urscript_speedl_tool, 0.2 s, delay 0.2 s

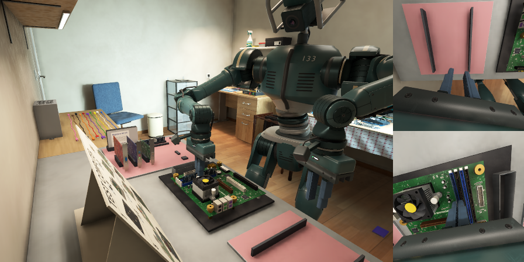R 14 380 701, -1 100 -1, -52 0 85, 2. L 282 310 455, 0 100 0, -29 0 96, 24. Base. Camera 443, 0 31 95, 100 -1 0

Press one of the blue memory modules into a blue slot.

speedl(in_tool([0.000, 0.000, 0.000, 0.01, 0.01, -0.01]), a=5) # right
rq_move(255) # right
speedl(in_tool([0.000, 0.000, 0.000, 0.00, 0.00, 0.00]), a=5) # left
rq_move(200) # left
set_base([0.000, 0.000, 0.00])
